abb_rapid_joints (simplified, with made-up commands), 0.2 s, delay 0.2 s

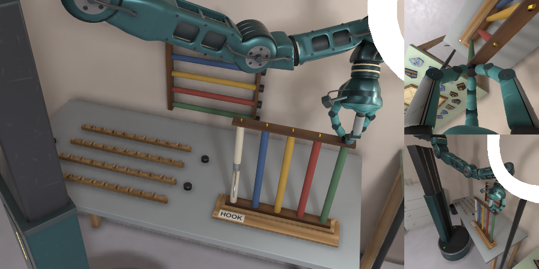R joints 25 58 42 -40 -109 -82, 552 -292 1070, 0 0 -100, 68 73 0, 16, tips 0 -17 152, 14 8 152, -14 8 151. Torso joints 806. Base. Camera -232 -743 1759, 46 61 -64, 81 -59 2
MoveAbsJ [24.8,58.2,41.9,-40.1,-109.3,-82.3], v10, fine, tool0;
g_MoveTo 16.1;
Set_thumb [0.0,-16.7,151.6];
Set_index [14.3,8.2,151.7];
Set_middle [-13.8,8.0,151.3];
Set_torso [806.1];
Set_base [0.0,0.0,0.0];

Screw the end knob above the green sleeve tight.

MoveAbsJ [24.8,58.4,42.6,-40.4,-110.1,-83.4], v30, fine, tool0;
g_MoveTo 9.1;
Set_thumb [0.0,-14.7,151.1];
Set_index [11.5,6.6,151.1];
Set_middle [-11.4,6.0,150.8];
Set_base [-0.1,0.0,0.0];
